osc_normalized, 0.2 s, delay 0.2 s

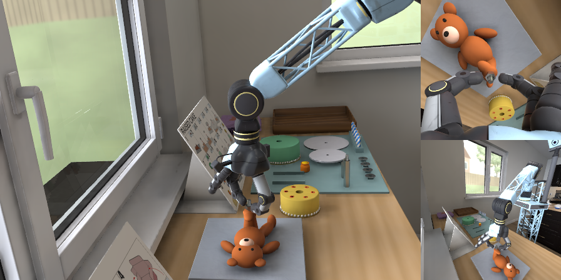R 700 554 886, 4 -1 -100, 89 -46 4, 30, tips 0 -28 158, 30 122 159, 0 25 160, -30 123 158. Camera 235 1447 1398, 51 -81 -31, -86 -51 -9

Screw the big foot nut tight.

[0.001, 0.004, -0.002, 0.000, -0.005, 0.547, 0.62, 0.000, 0.000, 0.000, 0.000, 0.000, 0.000, 0.000, 0.000, 0.000, 0.000, 0.000, 0.000]
